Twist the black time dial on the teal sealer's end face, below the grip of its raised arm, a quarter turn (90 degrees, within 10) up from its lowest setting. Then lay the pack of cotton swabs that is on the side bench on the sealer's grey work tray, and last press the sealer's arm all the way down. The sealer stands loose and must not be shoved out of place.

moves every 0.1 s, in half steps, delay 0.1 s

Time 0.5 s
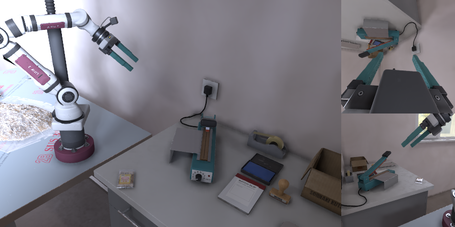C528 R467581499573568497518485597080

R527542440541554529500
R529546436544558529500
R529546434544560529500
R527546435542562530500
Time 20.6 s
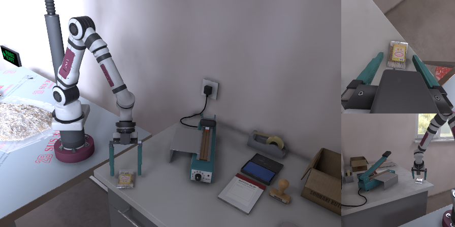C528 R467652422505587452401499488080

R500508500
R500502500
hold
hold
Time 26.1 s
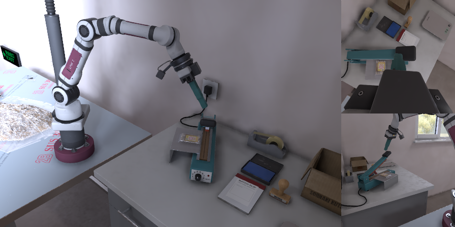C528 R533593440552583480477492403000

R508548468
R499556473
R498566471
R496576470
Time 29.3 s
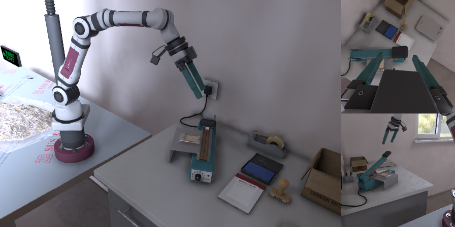C528 R527580441553582479476490403080

hold
hold
hold
hold
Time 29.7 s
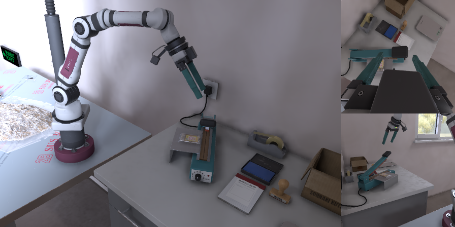C528 R527580441553582479476490403080

hold
hold
hold
hold
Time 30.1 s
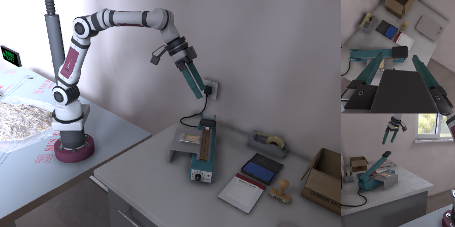C528 R527580441553582479476491403080

done
